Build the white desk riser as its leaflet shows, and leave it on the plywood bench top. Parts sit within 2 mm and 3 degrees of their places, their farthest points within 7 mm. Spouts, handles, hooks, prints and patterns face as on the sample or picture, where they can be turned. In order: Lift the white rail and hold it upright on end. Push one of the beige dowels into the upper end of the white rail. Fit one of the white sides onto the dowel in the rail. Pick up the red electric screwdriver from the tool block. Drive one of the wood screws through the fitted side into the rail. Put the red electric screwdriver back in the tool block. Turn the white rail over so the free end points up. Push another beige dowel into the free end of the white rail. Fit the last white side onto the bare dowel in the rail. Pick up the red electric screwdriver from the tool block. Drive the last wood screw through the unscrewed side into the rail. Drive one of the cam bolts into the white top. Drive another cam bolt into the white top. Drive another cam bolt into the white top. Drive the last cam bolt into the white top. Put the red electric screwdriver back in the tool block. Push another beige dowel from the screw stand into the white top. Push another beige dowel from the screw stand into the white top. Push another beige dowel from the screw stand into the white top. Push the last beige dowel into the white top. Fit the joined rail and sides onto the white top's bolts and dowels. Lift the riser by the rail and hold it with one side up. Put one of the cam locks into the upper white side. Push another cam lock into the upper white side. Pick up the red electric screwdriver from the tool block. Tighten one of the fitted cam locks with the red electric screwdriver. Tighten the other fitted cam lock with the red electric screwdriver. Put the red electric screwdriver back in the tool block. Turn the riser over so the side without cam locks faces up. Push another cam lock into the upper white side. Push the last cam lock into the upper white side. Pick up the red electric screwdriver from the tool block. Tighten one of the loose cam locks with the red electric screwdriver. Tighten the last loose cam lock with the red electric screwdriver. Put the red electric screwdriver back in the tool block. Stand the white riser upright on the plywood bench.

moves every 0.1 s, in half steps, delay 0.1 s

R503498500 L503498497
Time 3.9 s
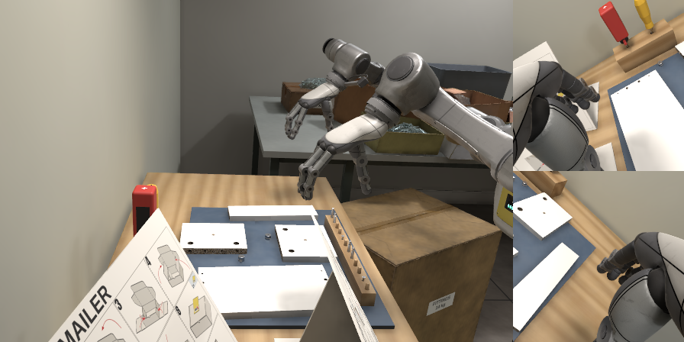C520 R547591578500600500403500476104t509490633i525612635m507613635r489613631e623566649 L544583457500600500597500524104t509510633i525388635m506387635r489387631e620562395

R503494497 L504494499
R503484497e494490497 L503484500e497488503
R501470499e496476499 L503472500e497474503
R503456500e496464499 L503458497e497462503
R504448499e492462497 L504448499e497456503
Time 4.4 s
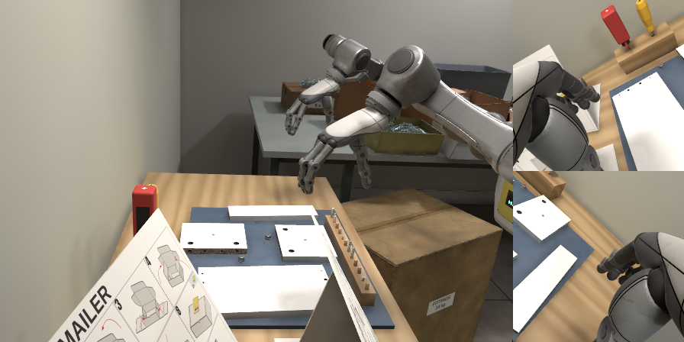C520 R547586578500600500403500476104t509490633i525612635m507613635r489613631e623561649 L544578457500600500597500524104t509510633i525388635m506387635r489387631e621557395

R504444499e492458497 L503444497e497452503
R503448500e494456497 L501448499e497454503
R501452499e494458497 L501452499e497456503
R501454499e494460497 L503456500e497458503
R503454497e494462497 L504456499e499460501
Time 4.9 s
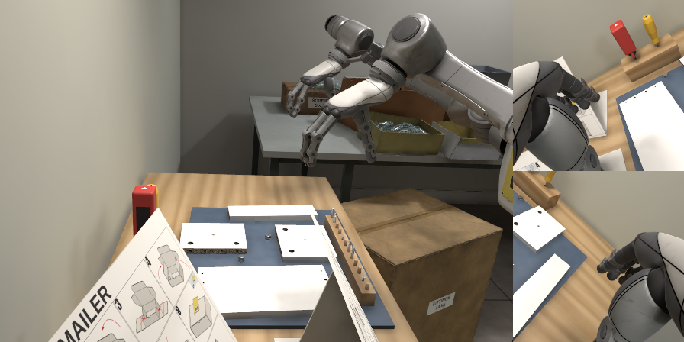C520 R547573578500600500403500476104t509490633i525612635m507613635r489613631e623549649 L544565457500600500597500524104t509510633i525388635m506387635r489387631e620544395

R504458499e496466499 L504458499e499464501
R504462499e496468499 L503462497e499466501
R503462500e494468497 L501462499e497466503
R501460499e493468498 L501462499e497466503
R501460499e493466498 L504460499e497464503
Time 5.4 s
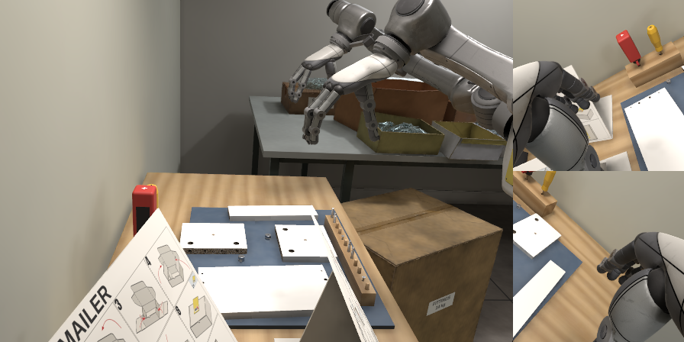C520 R547563578500600500403500476104t509490633i525612635m507613635r489613631e623540649 L544555457500600500597500524104t509510633i525388635m506387635r489387631e620535395

R503458497e496464499 L504458499e499462501
R504462499e496466499 L504462499e499464501
R504468499e497468500 L503470497e497470500
R503480500e497474500 L503480497e497478500
hold
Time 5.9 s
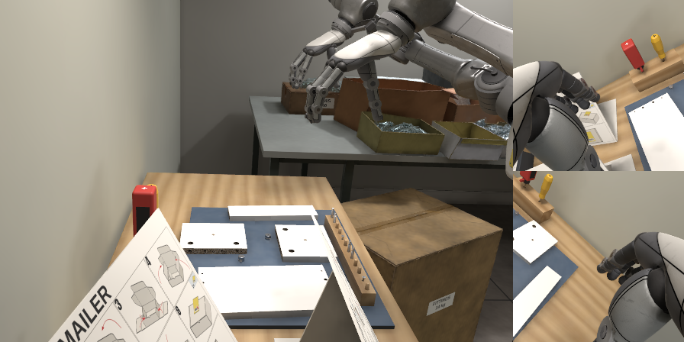C520 R547555578500600500403500476104t509490633i525612635m507613635r489613631e623530649 L544547457500600500597500524104t509510633i525388635m506387635r489387631e621526395

hold
R503496497
hold
hold
B502498499
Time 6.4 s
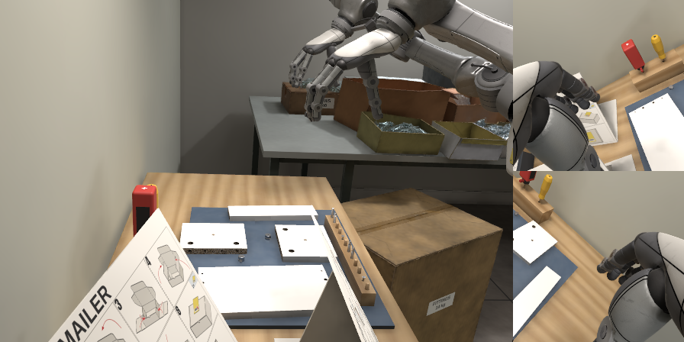C520 R547555578500600500403500476104t509490633i525612635m507613635r489613631e623530649 L544547457500600500597500524104t509510633i525388635m506387635r489387631e621526395

B510492493
B522482485
B533472478
B540466474
B543463471
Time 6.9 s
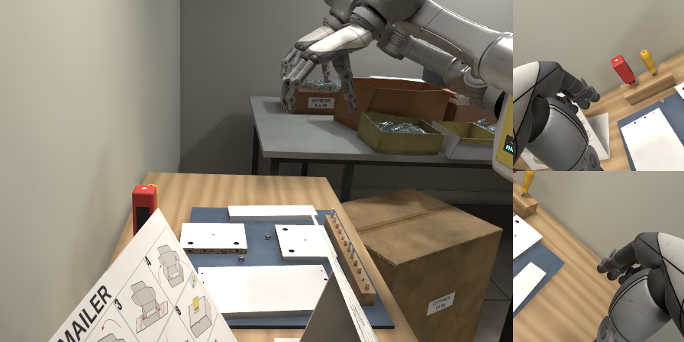C520 R536555593500600500402500481104t509490633i525612635m507613635r489613631e616530660 L527547472500600500598500519104t509510633i525388635m506387635r489387631e600526407

B540466472
B532472478
B521482485
B509492494
hold
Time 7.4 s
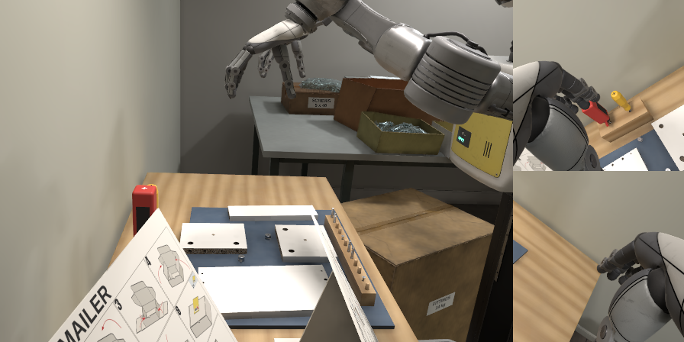C520 R525555614500600499401500488104t509490633i525612635m507613635r489613631e611529675 L508547494500600499599500512104t509510633i525388635m506387635r489387631e576525422

hold
L501498499
hold
hold
hold
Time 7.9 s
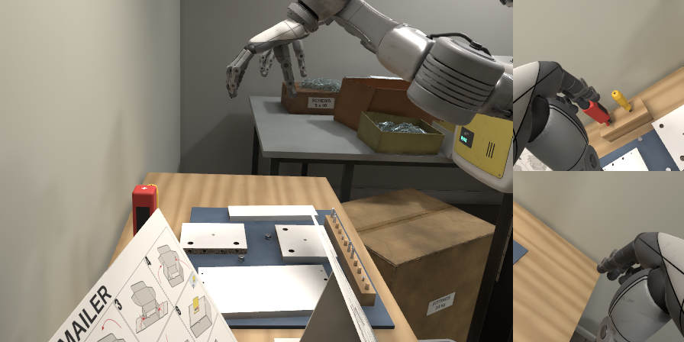C520 R526555613500600500401500488104t509490633i525612635m507613635r489613631e610530675 L508547493500600500599500512104t509510633i525388635m506387635r489387631e576526422

hold
hold
hold
hold
R501502499496504499500t501503501i500496501m500496500r500496500
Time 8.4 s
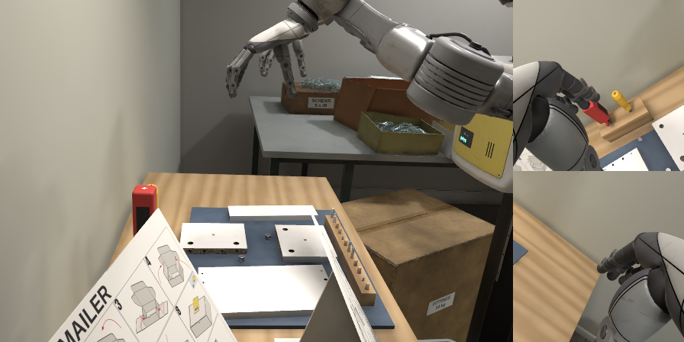C520 R526555613500600500401500488104t509490633i525612635m507613635r489613631e610530675 L508547493500600500599500512104t509510633i525388635m506387635r489387631e576526422

R503504494492508497500t501507501i500493501m500493500r500493500
R503508492486516494500t502510501i500491500m500490500r500490500
R500514489482522493500t502510500i500491499m500490500r500490500
R500518489478526491500t501504500i500498500m500499500r500495500
R502520487476528490500t500511501i500494501m500496500r500495500
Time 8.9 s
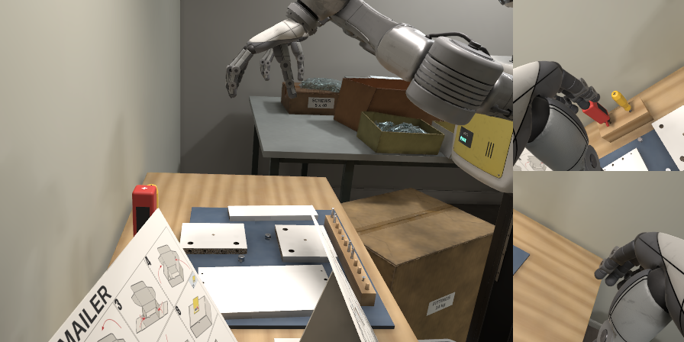C520 R526558611505599486400505503082t511502634i525600635m506601635r489600631e610531675 L508547493500600500599500512104t509510633i525388635m506387635r489387631e576526422

R502520487475528491500t500499500i500498500m500498500r500499500
R502520487475528491500t500501499m500495500r500497500
R503520489476528490500i500499499
R503518486476526490500i500500499m500499500
R503520486475526491500t501519499i500488500m500493499
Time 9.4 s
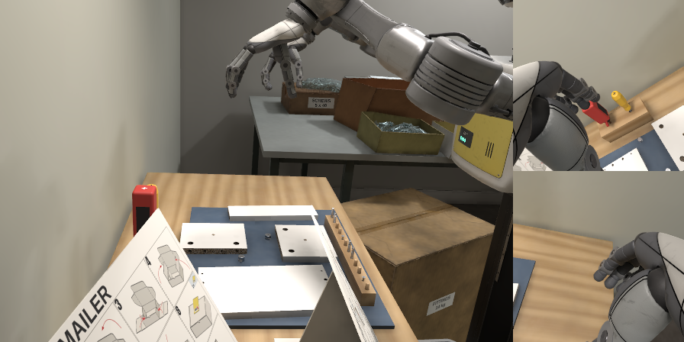C520 R526563607507592463405517525076t511505634i525597635m506597635r489597631e611533675 L508547493500600500599500512104t509510633i525388635m506387635r489387631e576526422

R503520486475528491500t500501500i500499500m500499500
R504522487475528488500i500502500
R503520486476528487500
R503520486478530488500
R503522486479530487500
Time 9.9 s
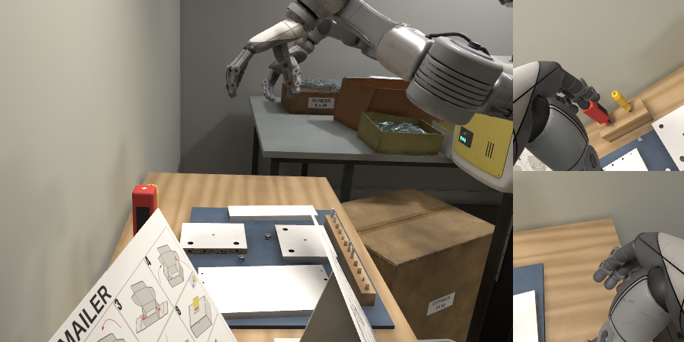C520 R525569603503581442416534543074t511506634i525596635m506596635r489597631e612535676 L508547493500600500599500512104t509510633i525388635m506387635r489387631e576526422

R503522486480528485500t500499500
R503520486480528485500
R505520485480530485500
R505522485479530487500
R505522485479530487500
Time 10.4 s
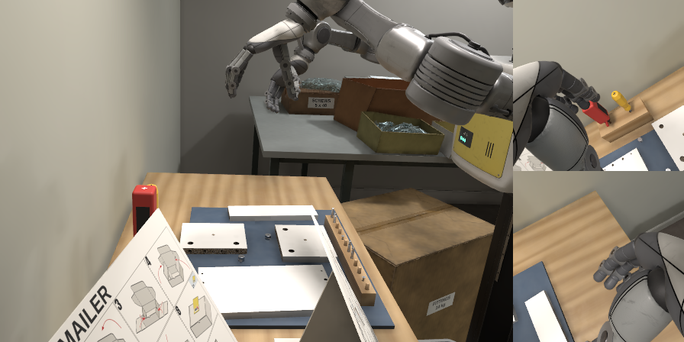C520 R525575599496569428435553554074t511506634i525596635m506596635r489597631e611538676 L508547493500600500599500512104t509510633i525388635m506387635r489387631e576526422

R505520485480528485500
R505520485479528484500
R505522485479530484500
R505522485480530485500
R505520485482530484500
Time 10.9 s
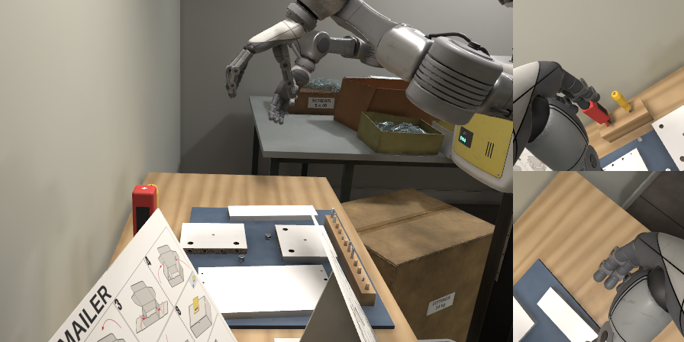C520 R525580595483556419459571557074t511506634i525596635m506596635r489597631e611541677 L508547493500600500599500512104t509510633i525388635m506387635r489387631e576526422

R506520483483530483500
R505520482483530483500
R505520482483530483500
R506520483485528481500
R506520483485528481500
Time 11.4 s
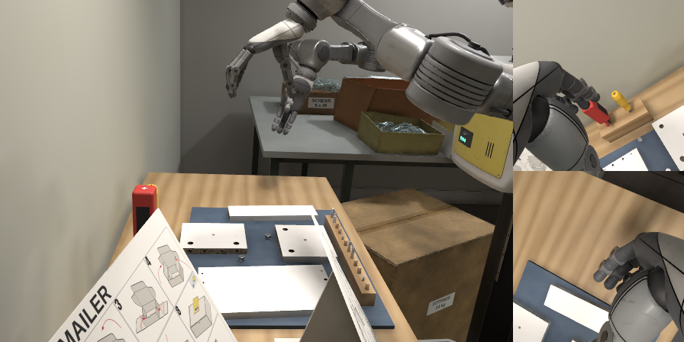C520 R525586591469547417486584553074t511506634i525596635m506596635r489597631e609546676 L508547493500600500599500512104t509510633i525388635m506387635r489387631e576526422

R505518482485530481500
R505520482485530481500
R505520482485530481500
R505518482485530481500
R505518482485530481500
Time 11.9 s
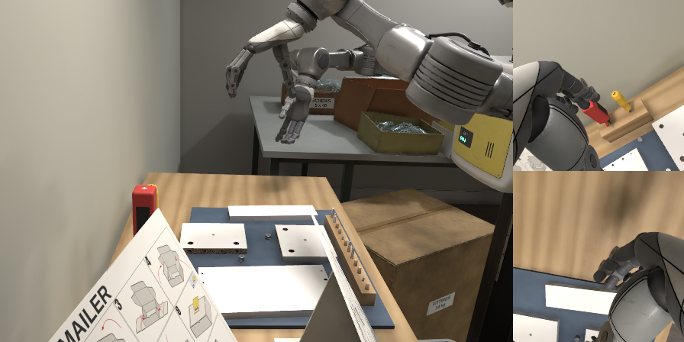C520 R525591586454542421514591540074t511506634i525596635m506596635r489597631e605550675 L508547493500600500599500512104t509510633i525388635m506387635r489387631e576525422

R505518482485530481500
R505518482488530481500
R505518482489530480500
R503518480489530480500
R503518480489530477500
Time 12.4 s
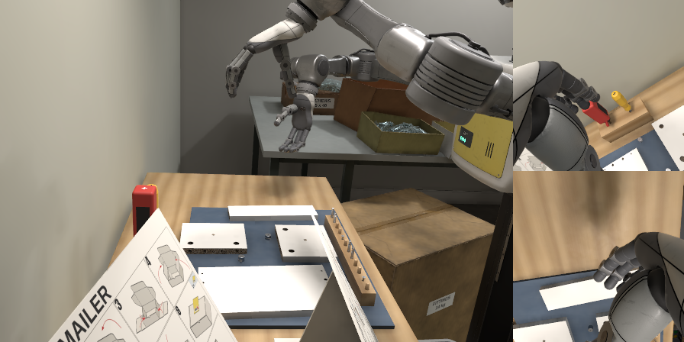C520 R525596582441542431539590522074t511506634i525596635m506596635r489597631e601555673 L508547493500600500599500512104t509510633i525388635m506387635r489387631e576525422

R503518480489530477500
R503518480489528477500
R505518479489528480500
R505516479489530480500
R503516480491530479500
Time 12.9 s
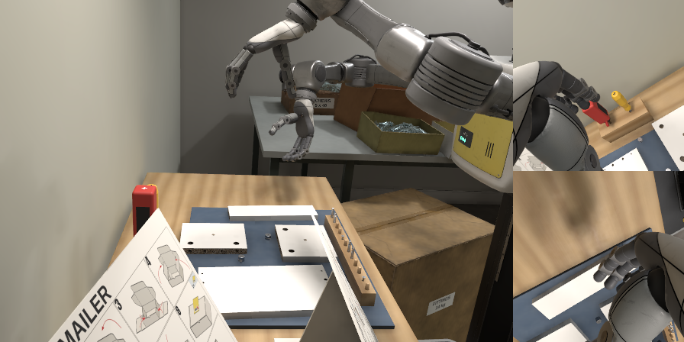C520 R525602578433548443559581499074t511506634i525596635m506596635r489597631e596560669 L508547493500600500599500512104t509510633i525388635m506387635r489387631e576525422

R503516480489530477500
R502516482489530477500
R502516482491530479500
R502516479492530477500
R502518479492530477500
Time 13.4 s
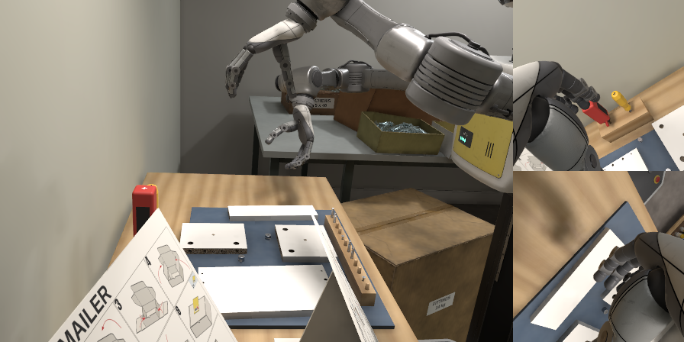C520 R525607574430558457571566475074t511506634i525596635m506596635r489597631e592564666 L508547493500600500599500512104t509510633i525388635m506387635r489387631e576525422

R502518479493530476500
R500516480495528477500
R500514480495528477500
R500516480493530476500
R500516480493530476500
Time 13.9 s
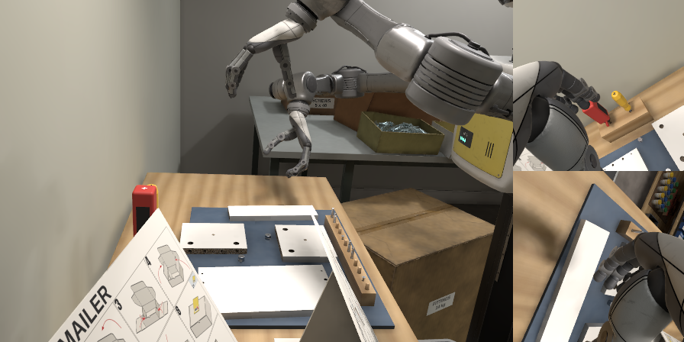C520 R525612570434569471573550454074t511506634i525596635m506596635r489597631e587567662 L508547493500600500599500512104t509510633i525388635m506387635r489387631e576525422

R500516480495528474500
R500516480496528476500
R500516480495530477500
R499516482495530477500
R500516480495530474500
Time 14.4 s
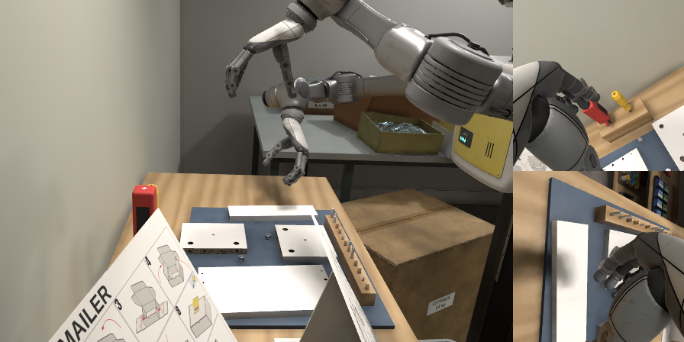C520 R524618565446583484566530431074t511506634i525596635m506596635r489597631e582572656 L508547493500600500599500512104t509510633i525388635m506387635r489387631e576525422

R499516482496528476500
R499516482496528476500
R498516480498528474500
R498516480500530475500
R499518482500528475500
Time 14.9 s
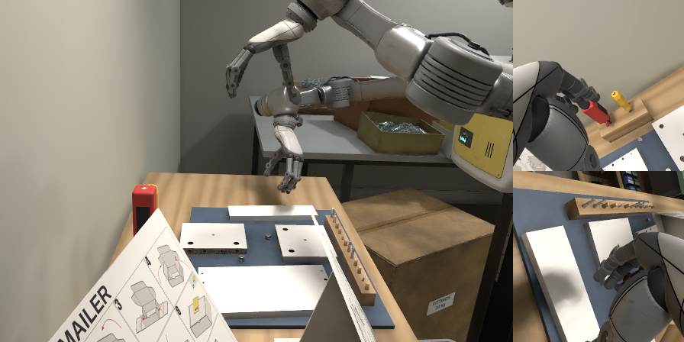C520 R524623562462592493553515416074t511506634i525596635m506596635r489597631e578575652 L508547493500600500599500512104t509510633i525388635m506387635r489387631e576525422

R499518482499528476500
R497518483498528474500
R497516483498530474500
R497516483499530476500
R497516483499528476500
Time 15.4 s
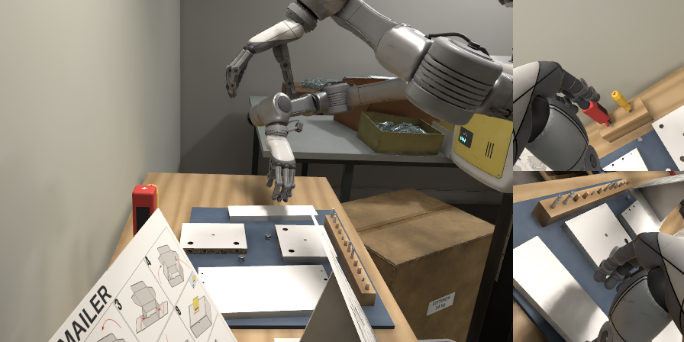C520 R524629557486599500528504404074t511506634i525596635m506596635r489597631e574579645 L508547493500600500599500512104t509510633i525388635m506387635r489387631e576525422

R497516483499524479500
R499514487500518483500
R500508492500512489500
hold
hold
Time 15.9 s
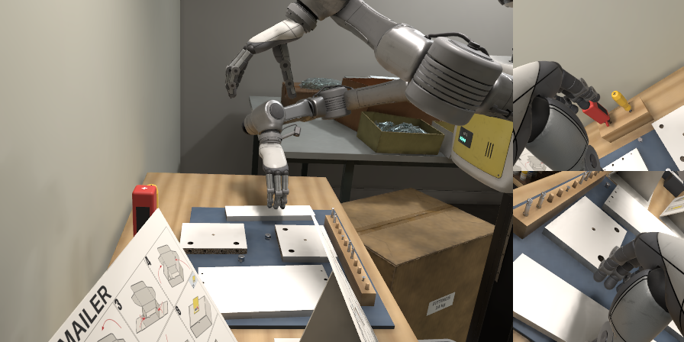C520 R524632555500600500515500401074t511506634i525596635m506596635r489597631e573581642 L508547493500600500599500512104t509510633i525388635m506387635r489387631e576525422

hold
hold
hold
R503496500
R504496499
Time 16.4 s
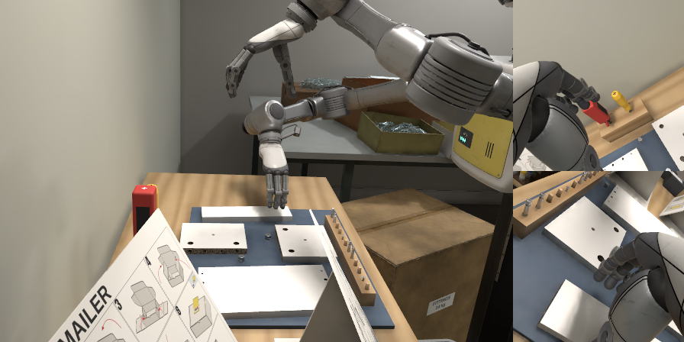C520 R524632555500600500515500401074t511506634i525596635m506596635r489597631e573581642 L508547493500600500599500512104t509510633i525388635m506387635r489387631e576525422

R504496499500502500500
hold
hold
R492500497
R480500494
